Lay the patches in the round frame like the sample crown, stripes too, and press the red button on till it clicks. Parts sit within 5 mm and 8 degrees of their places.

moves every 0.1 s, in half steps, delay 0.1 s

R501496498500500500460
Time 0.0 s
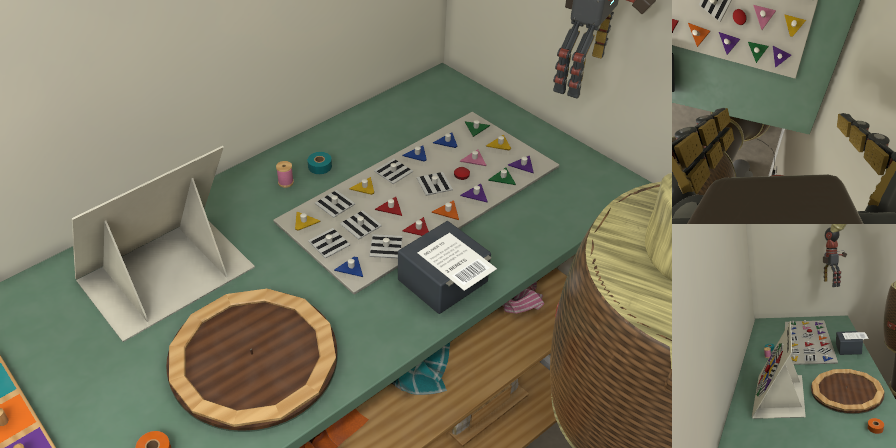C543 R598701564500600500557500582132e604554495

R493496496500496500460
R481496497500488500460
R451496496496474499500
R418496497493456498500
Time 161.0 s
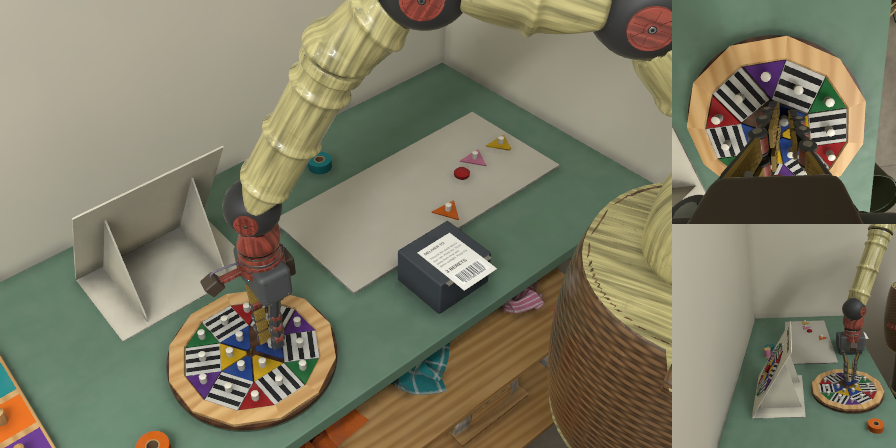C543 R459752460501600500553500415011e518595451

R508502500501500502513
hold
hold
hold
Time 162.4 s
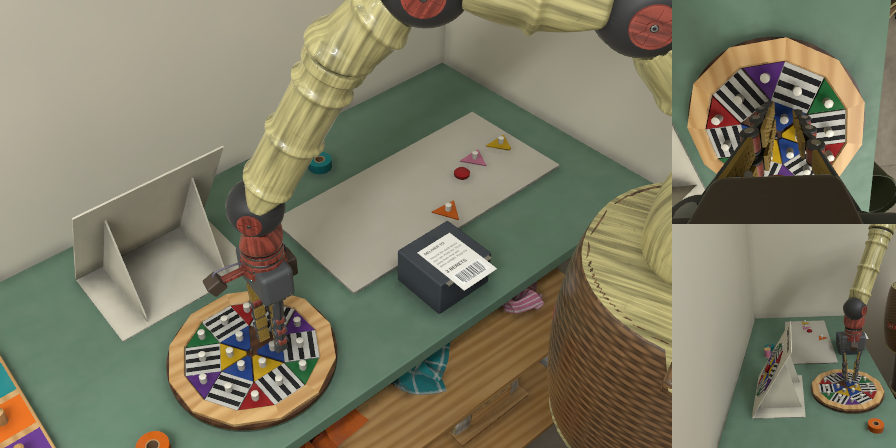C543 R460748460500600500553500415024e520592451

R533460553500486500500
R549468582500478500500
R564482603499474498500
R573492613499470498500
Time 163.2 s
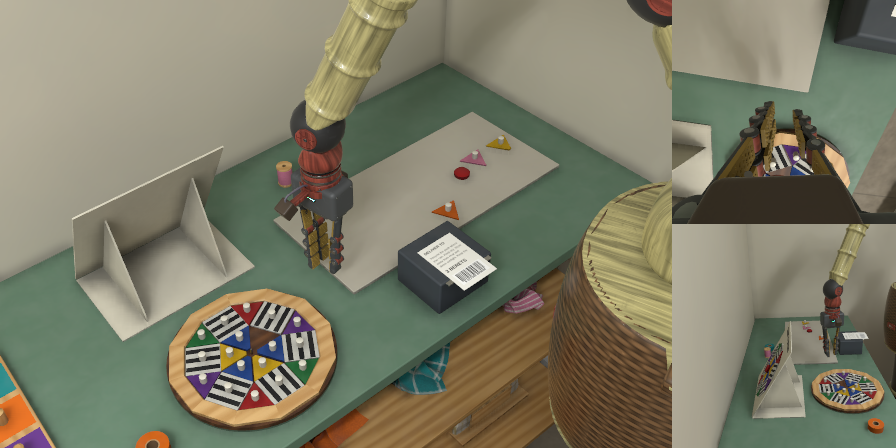C543 R487742503500600499582500443024e535583476

R585498610502468499500
R585496612502468499500
R587498611502468499500
R587498610502468499500
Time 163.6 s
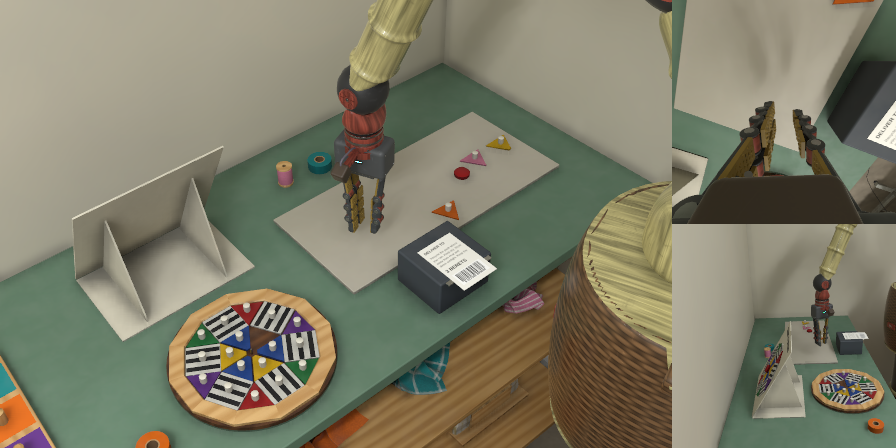C543 R504742526499600499593500463024e545583490

R590498607502468499500
R592496606501468498500
R591498604501468498500
R591498604504468499500
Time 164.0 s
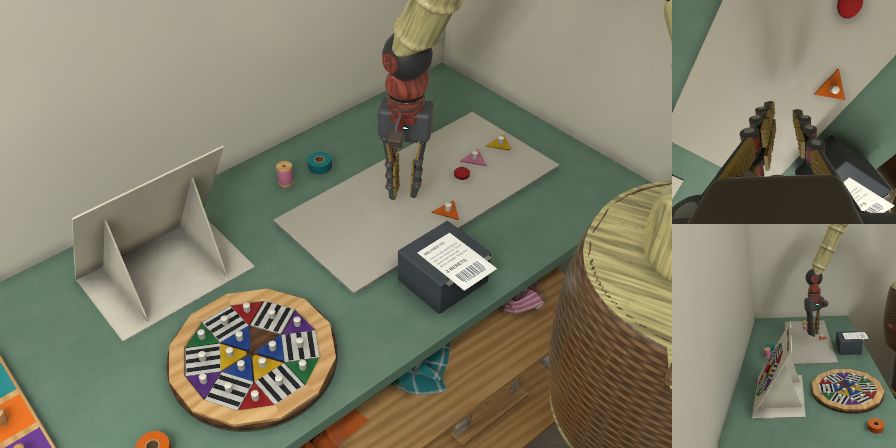C543 R521742546499600499599500483024e557584503

R595498601504468499500
R597496601502468499500
R596498599501468498500
R598500596501470498500
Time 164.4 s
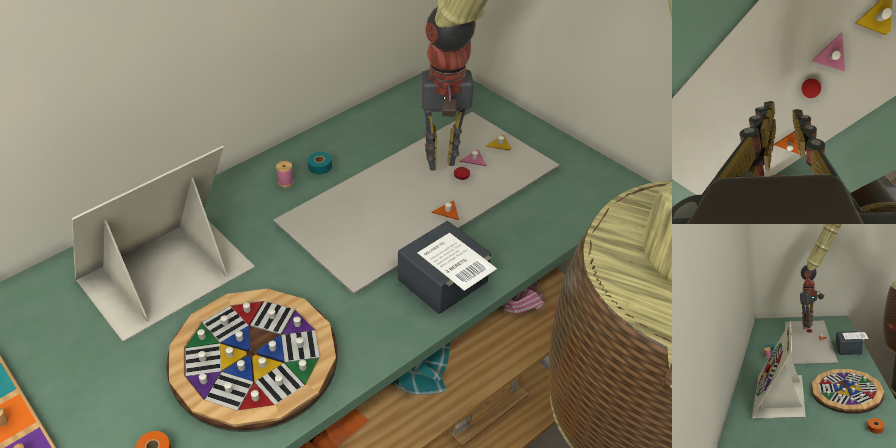C543 R541742567499600499600501506024e570587515

R599504594501470498500
R599508592502468499500
R593514585504470499500
R583516571504474499500
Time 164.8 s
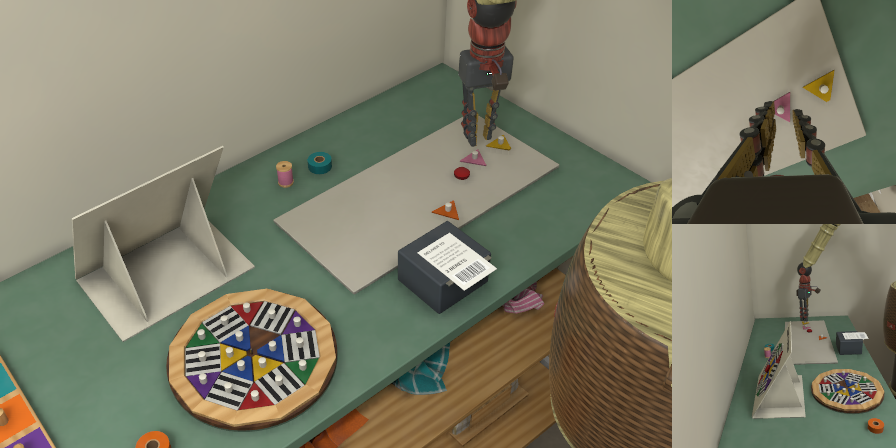C543 R564745589499600499595501530024e582593525

R558512549501482498500
R532506529501490498500
R511500510
R502498499
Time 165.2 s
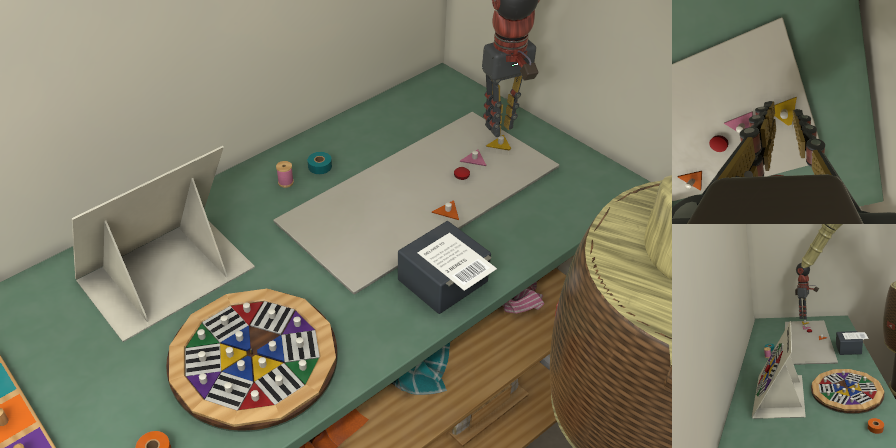C543 R570747595500600499593501536024e587597529

R499496498502500499500
hold
R501498498
R501506496
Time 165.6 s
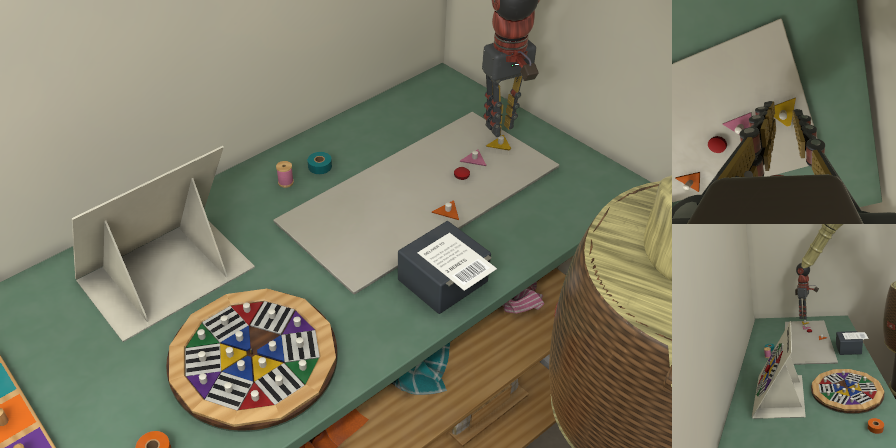C543 R570747595500600500593500537024e587597529

R500514494
R501522496
R499524498500500500483
R501518498
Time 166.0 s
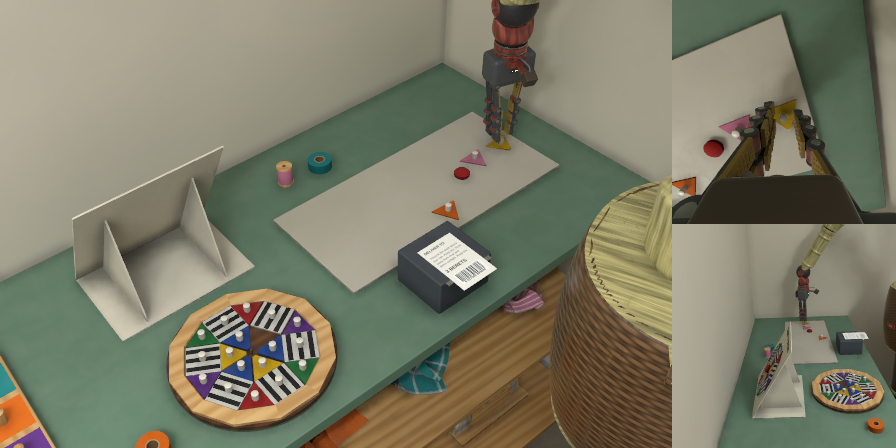C543 R570753594500600499593500536024e587601531

R499508498
hold
Re494500510
hold
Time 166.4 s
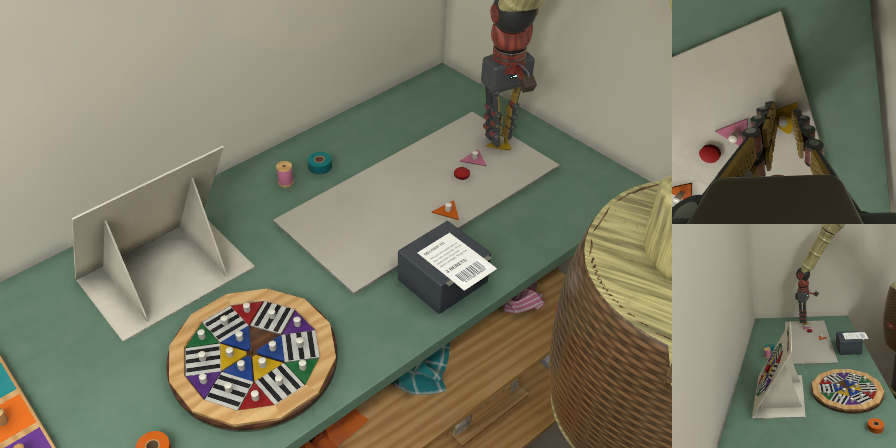C543 R570753594500600499593500536015e586601531

hold
hold
hold
hold
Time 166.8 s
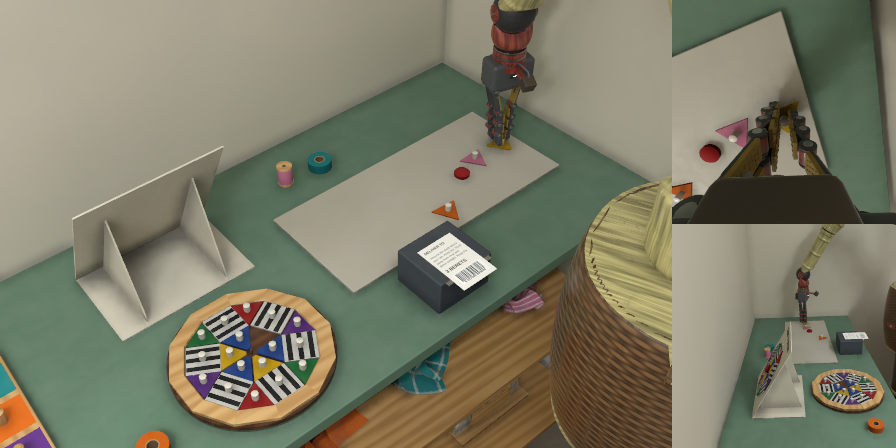C543 R570753594500600500593500536011e586601532

R501496496500500500504
R500496494
hold
hold
hold
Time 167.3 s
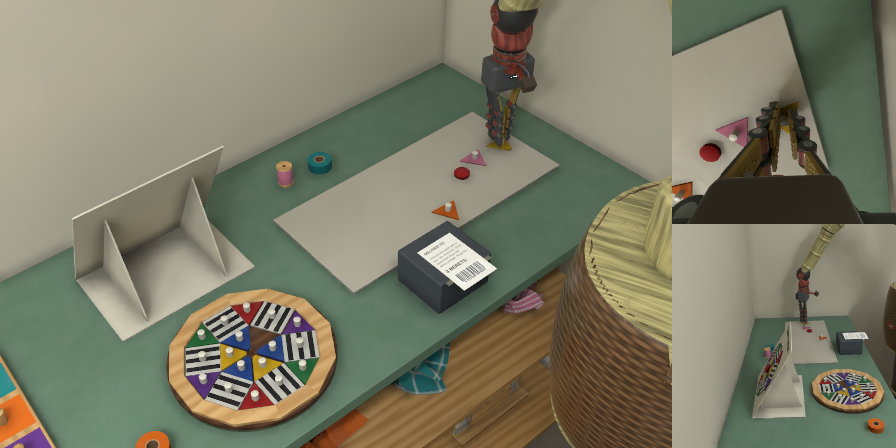C543 R570753594500600499593500536011e586601531

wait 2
R499484498
R499472496
R493458487502502499500
R481454474500506500500
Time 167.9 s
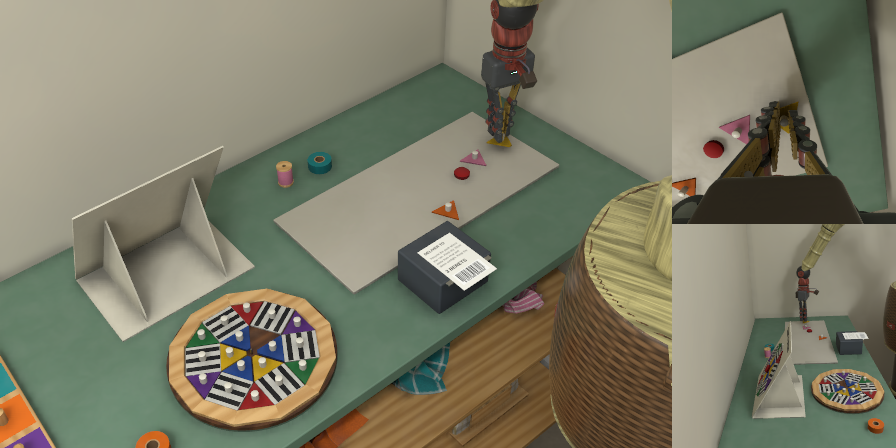C543 R569749593500600500593500536011e586597530

R459454453500510500500
R439464431500516500500
R421478411500520500500
R412490401498524501500
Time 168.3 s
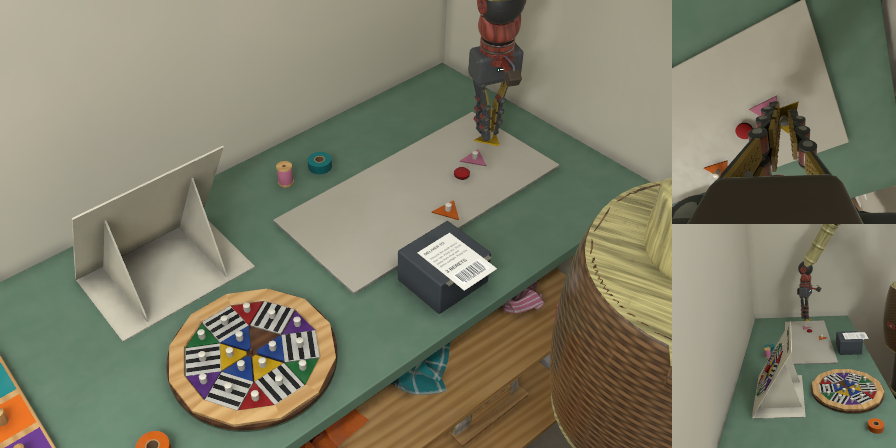C543 R557742580500600501597499526011e579588521

R409496398498524501500
R409498398499524502500
R409498398499524502500
R409496396499526502500
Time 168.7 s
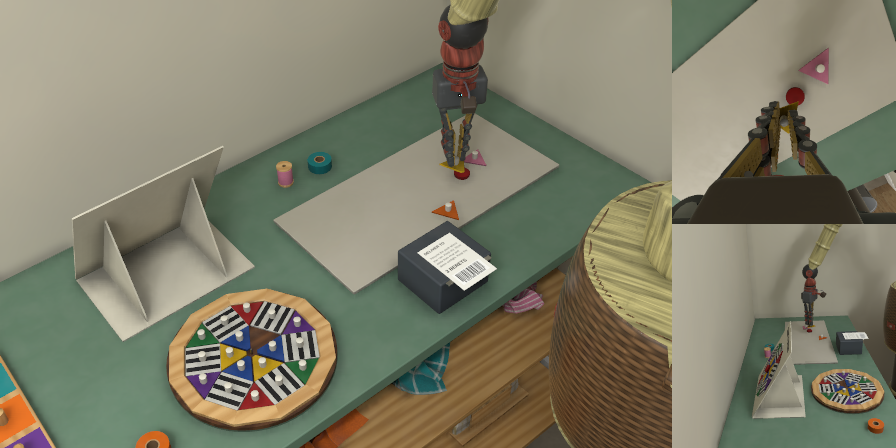C543 R538742559500600501600499508011e566584511

R409496396498526501500
R409496396498524501500
R409498398499524502500
R407498398501526502500
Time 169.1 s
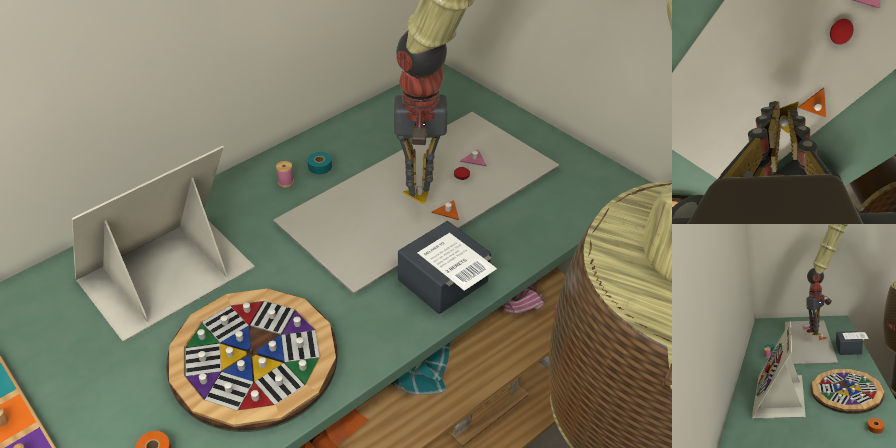C543 R519742538501600501600499490011e554582499

R409498398499526502500
R409496398499524502500
R409496398499524502500
R409498398499524502500
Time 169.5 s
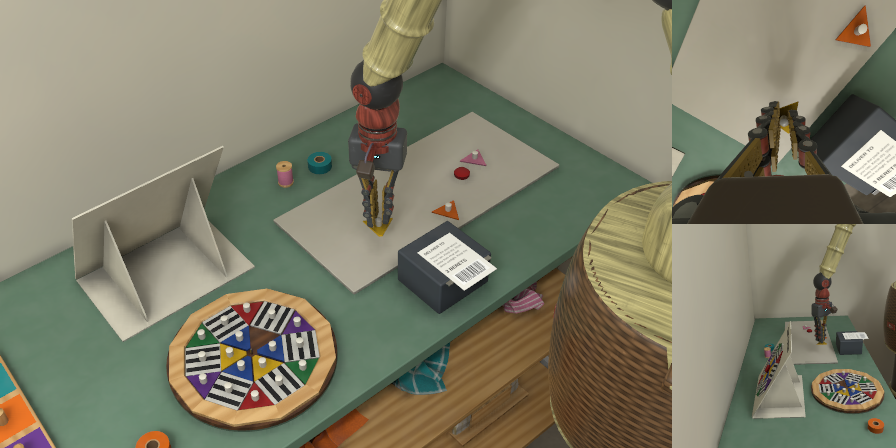C543 R499742517501600501596500472011e542582485

R409498398498524501500
R410498400498526501500
R408496400499526502500
R408498400497524503500
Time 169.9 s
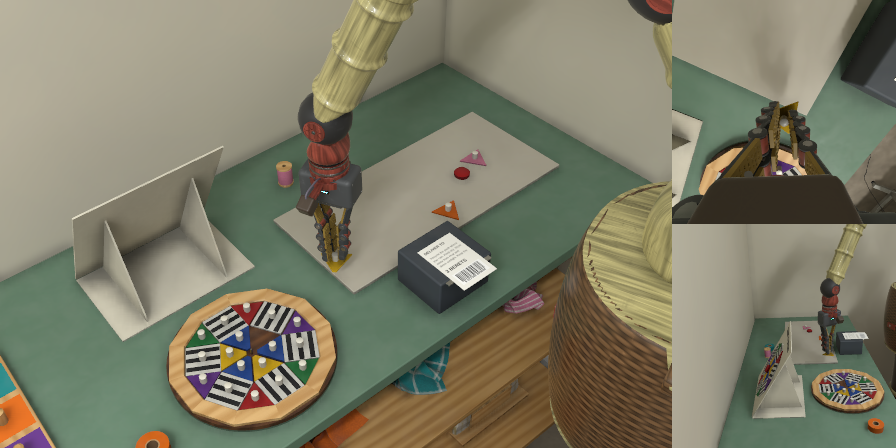C543 R477742492501600501588500453011e531584472

R408504402497524503500
R411510404499524502500
R418516410499522502500
R427516420499520502500
